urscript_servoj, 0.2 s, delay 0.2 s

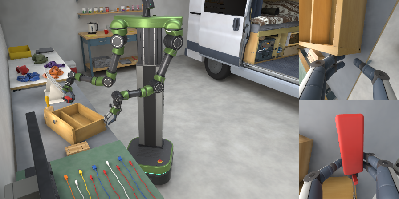R joints 89 12 89 36 -78 123, 156 -719 87, 4 1 -100, -85 53 -3, 34, tips 0 -21 141, 12 30 148, -12 30 148. L joints -48 19 75 12 -96 9, 446 -243 73, 35 -51 -78, -69 42 -59, 20, tips 0 19 146, 12 -18 147, -12 -18 147. Torso joints 660. Base. Camera 1976 387 1045, -89 -17 -43, -18 98 -1
servoj([1.5596, 0.2116, 1.5446, 0.6273, -1.3664, 2.1475]) # right
rq_move(186) # right
set_thumb([0.000, -0.021, 0.141]) # right
set_index([0.012, 0.030, 0.148]) # right
set_middle([-0.012, 0.030, 0.148]) # right
servoj([-0.8445, 0.3370, 1.3114, 0.2133, -1.6679, 0.1583]) # left
rq_move(215) # left
set_thumb([0.000, 0.019, 0.146]) # left
set_index([0.012, -0.018, 0.147]) # left
set_middle([-0.012, -0.018, 0.147]) # left
set_torso([0.660])
set_base([0.000, 0.000, 0.0000])

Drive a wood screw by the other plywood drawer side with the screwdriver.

servoj([1.5424, 0.1937, 1.5622, 0.6173, -1.3788, 2.1797]) # right
rq_move(216) # right
set_thumb([0.000, 0.015, 0.121]) # right
set_index([0.012, -0.010, 0.129]) # right
set_middle([-0.012, -0.010, 0.130]) # right
servoj([-0.8589, 0.3477, 1.2946, 0.2194, -1.6627, 0.1379]) # left
rq_move(212) # left
set_index([0.012, -0.021, 0.148]) # left
set_base([0.000, 0.000, -0.0001])
